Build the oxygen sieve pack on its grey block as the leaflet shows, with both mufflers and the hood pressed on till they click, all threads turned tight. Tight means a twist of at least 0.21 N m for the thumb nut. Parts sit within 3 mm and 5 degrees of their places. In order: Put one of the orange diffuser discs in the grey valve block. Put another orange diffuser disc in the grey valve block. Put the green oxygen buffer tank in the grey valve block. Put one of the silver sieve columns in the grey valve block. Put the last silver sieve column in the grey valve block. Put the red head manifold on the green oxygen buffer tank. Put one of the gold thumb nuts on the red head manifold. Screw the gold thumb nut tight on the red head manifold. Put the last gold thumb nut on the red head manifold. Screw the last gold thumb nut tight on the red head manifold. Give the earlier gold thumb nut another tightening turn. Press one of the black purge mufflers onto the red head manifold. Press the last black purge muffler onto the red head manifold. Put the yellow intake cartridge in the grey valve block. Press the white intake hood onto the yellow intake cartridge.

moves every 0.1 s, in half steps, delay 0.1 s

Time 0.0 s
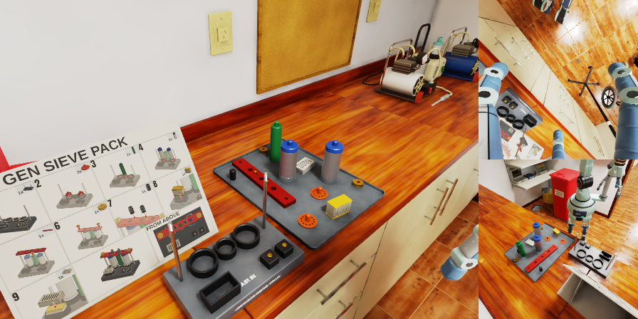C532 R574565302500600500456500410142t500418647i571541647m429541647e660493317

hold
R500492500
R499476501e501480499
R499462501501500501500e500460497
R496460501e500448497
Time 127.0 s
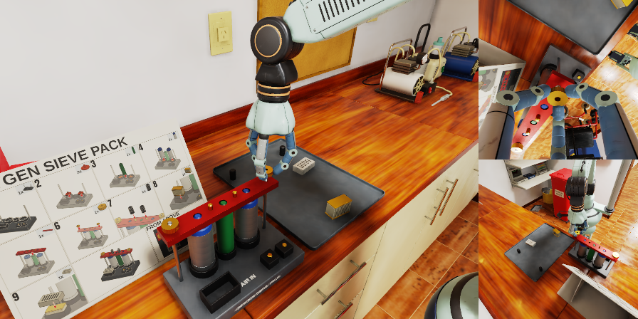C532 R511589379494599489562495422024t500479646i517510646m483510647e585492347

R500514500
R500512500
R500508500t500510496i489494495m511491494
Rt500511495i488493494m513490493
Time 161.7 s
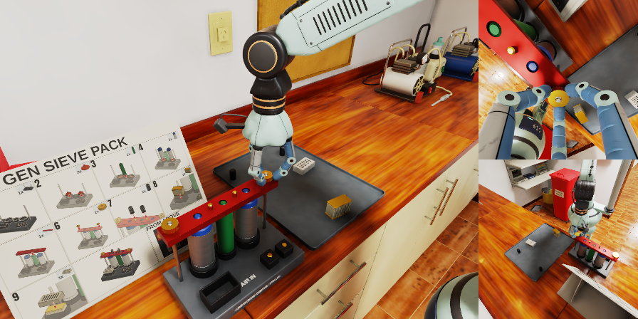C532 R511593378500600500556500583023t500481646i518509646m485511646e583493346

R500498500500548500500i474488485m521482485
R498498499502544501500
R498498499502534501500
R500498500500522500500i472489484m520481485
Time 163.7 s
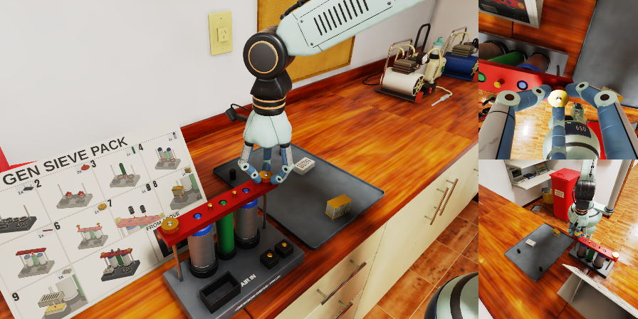C532 R511593378500600500593500536023t500481646i518509646m484510646e583493345

hold
Rt501520490i471491484
hold
Rt501515493i477493489m516487490
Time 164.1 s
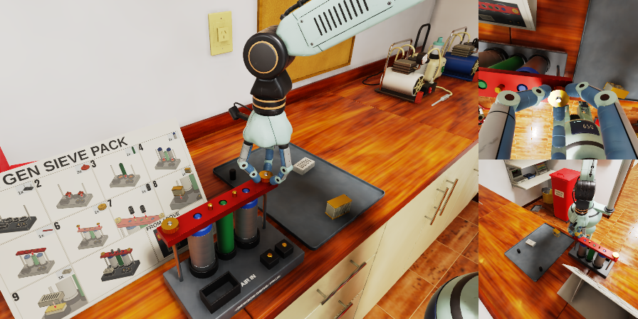C532 R511593378500600501596500529023t500481646i518509646m485510646e583493345

Rt500505498i492497497m505494497
Rt500499500i501500500m499500500
Rt500497500i503502500m497501500
R500500500t500495500i504503500m496502500
Rt500493500i505505500m493503500
Rt500495500i503503500
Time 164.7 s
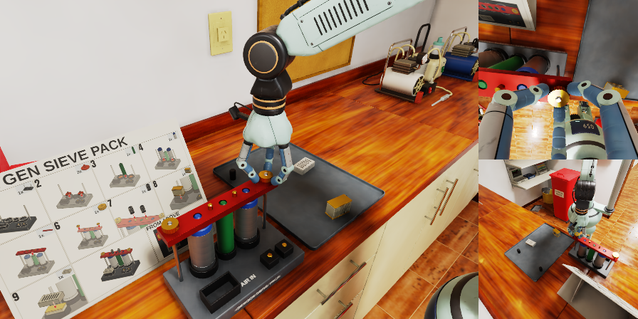C532 R511593378500600500596500528032t500476647i522511647m481513646e583493345

Rm496501501
hold
hold
R500482500t500501500
R498462499500496500500
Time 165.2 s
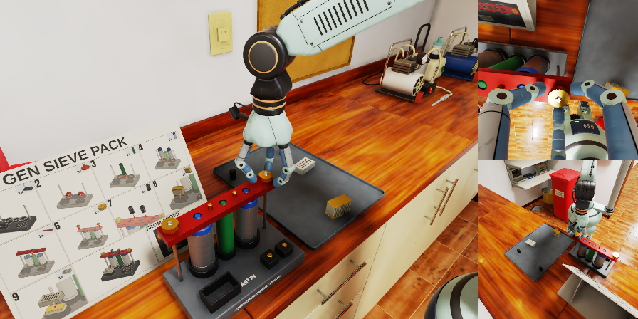C532 R511593378500600500596500528040t500472647i524513647m476514647e583493345

R491446491500472500500
R481442485500444500500
R471456476498422499500
R464474473498410499500
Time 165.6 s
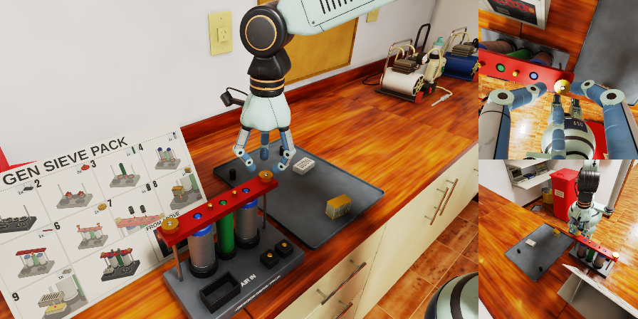C532 R509582377499600501588500548039t500473647i524513647m476514647e585491344

R461486469500404500500
R461492469500402500500
R459496469500402500500
R459500469500402500500
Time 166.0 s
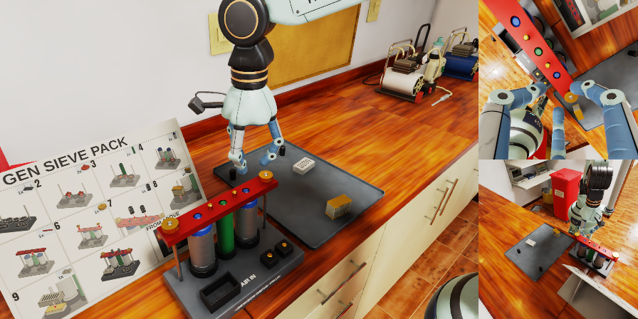C532 R501578370500600500535500594039t500473647i524514647m476514647e581493343

R459500469498402499500
R459500469498402499500
R458500470500404500500
R459500469500402500500
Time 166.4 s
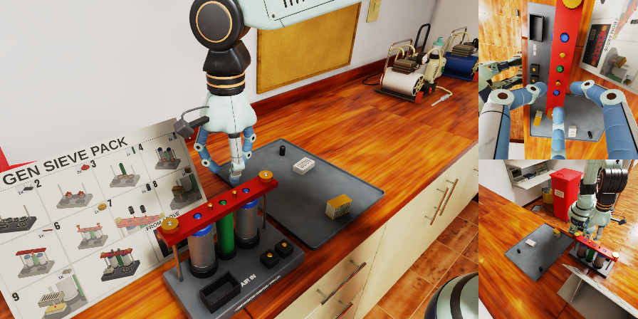C532 R492578363500600500462500593039t500473647i524514647m476514647e575496342

R460498467500402500500
R459498469500402500500
R461500469498402499500
R461500469498404499500
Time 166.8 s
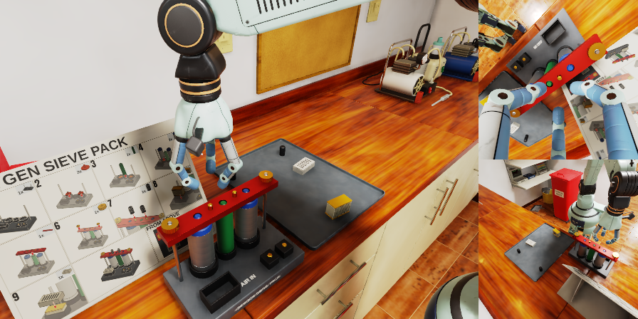C532 R483577356500600500409500542039t500473647i524514647m476514647e568500340

R459502469500402500500
R459506469499402502500
R461512469499402502500
R463522470500404500500
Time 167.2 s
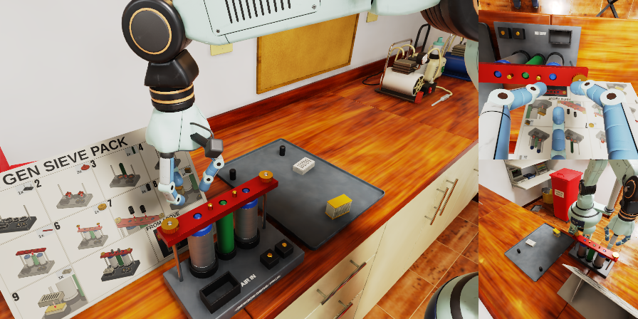C532 R475578349500600500405500470039t500473647i524514647m476514647e560505338

R469542475500420500500
R477558483500440500500
R488556492500466500500
R497542497
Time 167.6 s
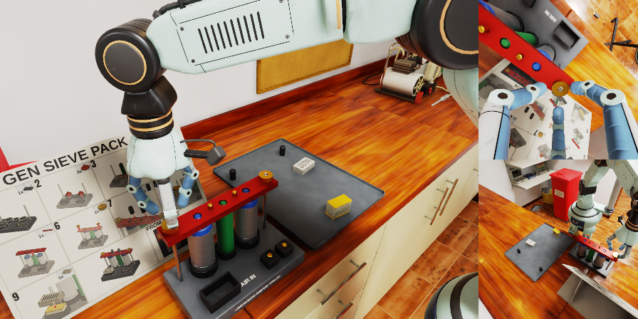C532 R468586343501600500439500421039t500473647i524514647m476514647e554510336

R502522501
R502506501
hold
hold
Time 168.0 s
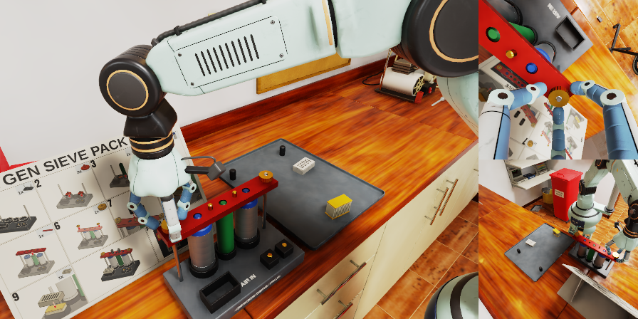C532 R468592343500600500442500418039t500473647i524514647m476514647e553511336

R500500500500502500500t500505500i495498500m505497500
R500500500500504500500
R500500500500504500500t500505500i495497500m505497500
R498500499500504500500t500505500i495497500m505497500
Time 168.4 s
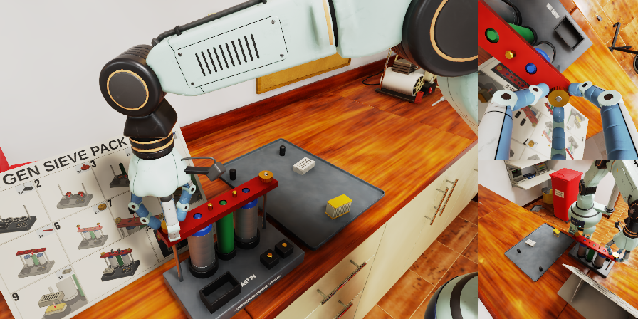C532 R468592343500600500441500419030t500477647i521512647m480512647e553511336

R498500499500506500500t500505500i495497500m505497500
R500500500500512500500t500500499i499500500m505496500
R500500500499546502500t500508497i490494495m510494495
R500502500499582502500t500516492i480489488m519489488
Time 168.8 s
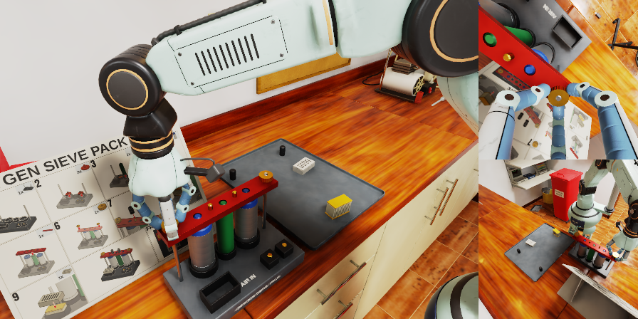C532 R468592343500600500433500425026t500478647i519511648m483511648e552512336

R500502500500600500500i479489488m518488488
R501500498500604500500i480491490m515488490
R501500498500602500500m514487490
R501500498500600500500t500516493i479492489m515486489
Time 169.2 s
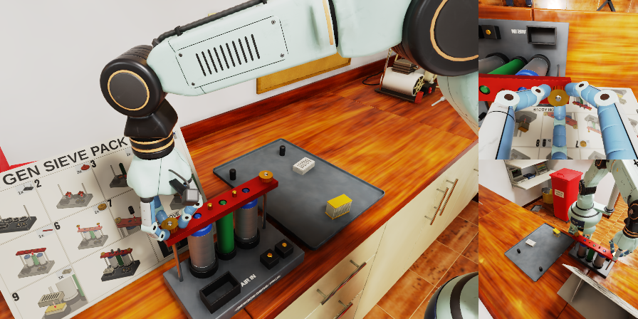C532 R468592343500600500400500490023t500480646i519508647m486511646e553511336

R499500497500582500500t500518491i476491487m518484487
R499500497500562500500t500519490i474489485m520483485
R499498497500552500500t500520489i473489484m521482484
R499498497499552502500t500520490
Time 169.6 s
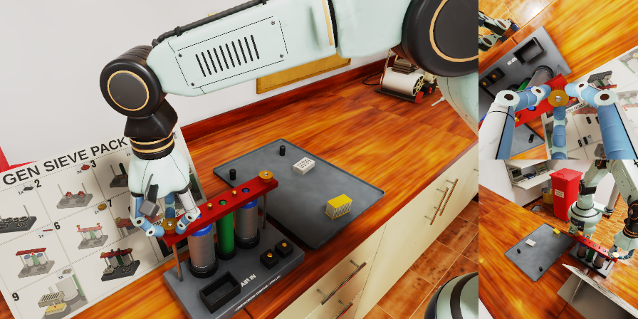C532 R468593343500600500411500545023t500480646i518508646m485511646e552512336

R498498499499552502500
R498498499500548500500
R496498498500538500500
R497498497500526500500i473490484m520480484
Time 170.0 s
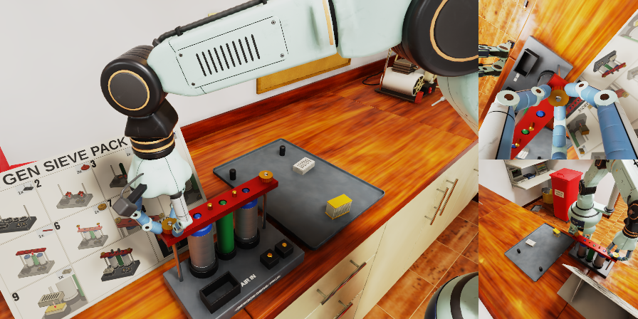C532 R468593343500600500433501574023t500480646i518508646m486511646e553511336

R496498498502518501500
R496498498501516503500
R498498499499518502500
R498498499500518500500i473491484m519479484
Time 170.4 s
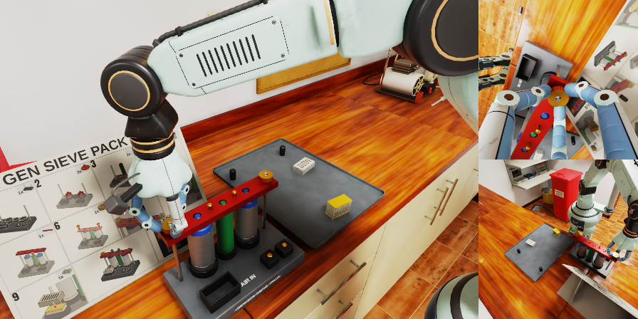C532 R468593343500600500444500583023t500480646i518508646m486511646e553511336

R496498498500518500500
R496498498500518500500
R500500500500500500500i472492485m519478484
hold
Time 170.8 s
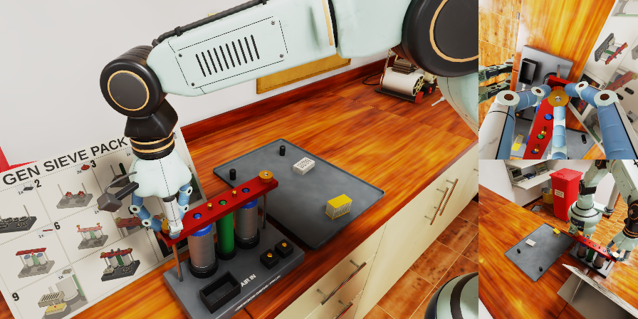C532 R468593343501600500453500588023t500480646i518508646m485511646e552512336

hold
hold
hold
R500500500500516500500
R500500500500530500500
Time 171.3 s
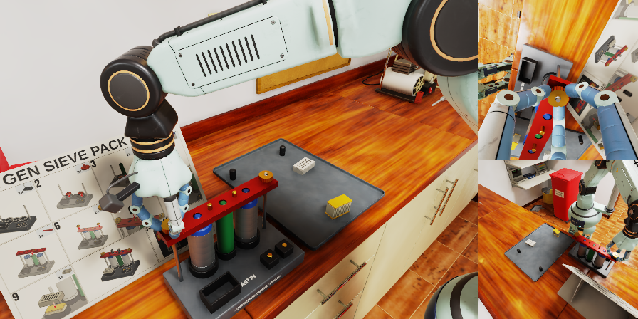C532 R468593343500600500451500587023t500480646i518509646m485510646e553511336

R500500500500522500500
hold
hold
Rt501515493i480492490m517486489
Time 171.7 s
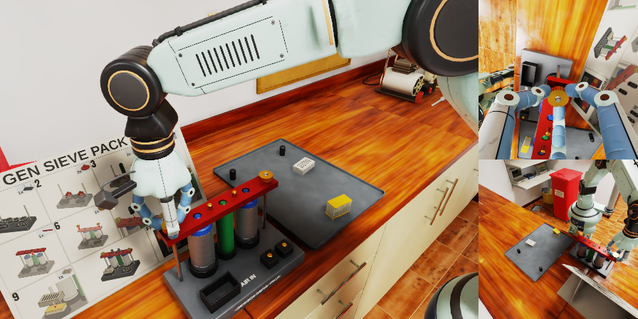C532 R468593343500600500462500592023t500480646i518509646m485510646e553511336

Rt500505498i492498497m505494497
Rt500499500i501501500m499500500
Rt500497500i502502500m497501500
Rt500495500i504503500m495502500
Rt500493500i505505500m492503500
Rt500495500i504504500m493502500
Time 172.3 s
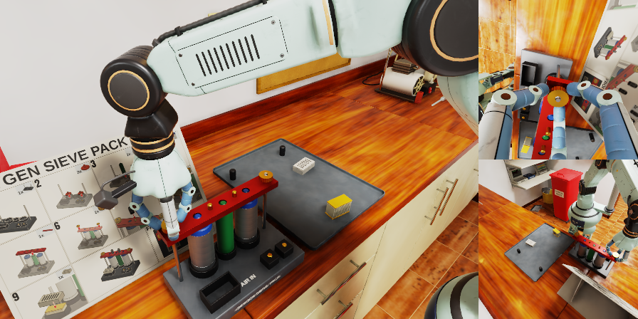C532 R468593343500600500462500593031t500475646i522511647m481513647e553511336

Rt500498500m496501500
hold
hold
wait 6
R500482500i499500500m501499500
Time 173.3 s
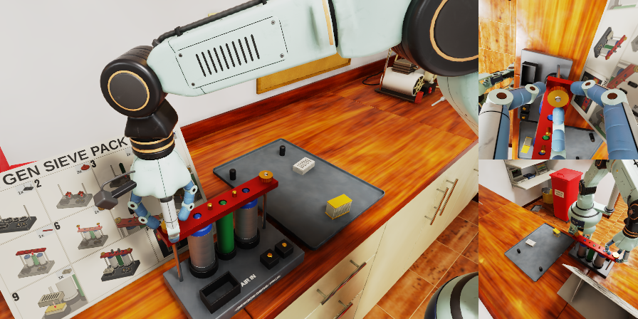C532 R468593343500600500462500593040t500472646i525514647m476514647e553511336

R503462503t500505498i492496497m507495497
R513454525t500501500i499500500m501499500
R526458553t500507498i491494497m509494497
R544476583t500498501i502501501m498501501
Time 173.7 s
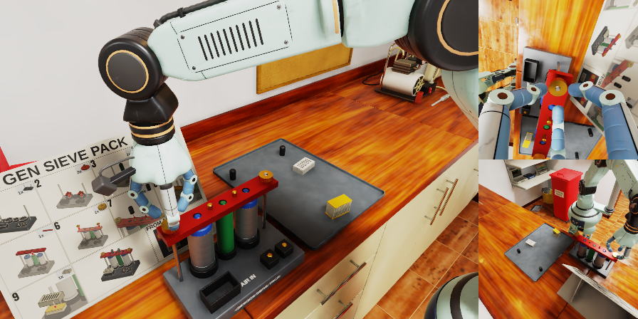C532 R469586345500600500462500593032t500475645i521512645m480512645e555510337

R555498603t500505499i493496498m507496498
R559514614t500497502i504503502m495503502
R559522614t500498501
R559526614
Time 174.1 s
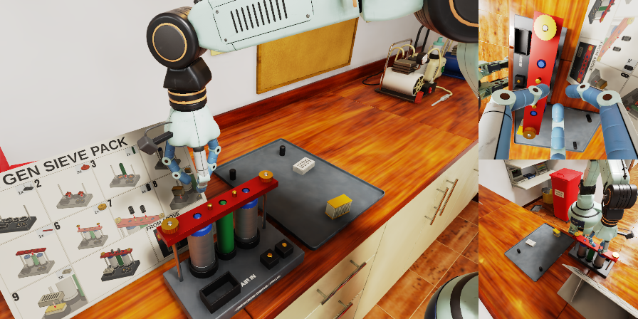C532 R479584367500600499462501593026t500477646i518510645m483510645e562505345

R558526611
R558528611i501500500
R559530614503498499500
R559530614
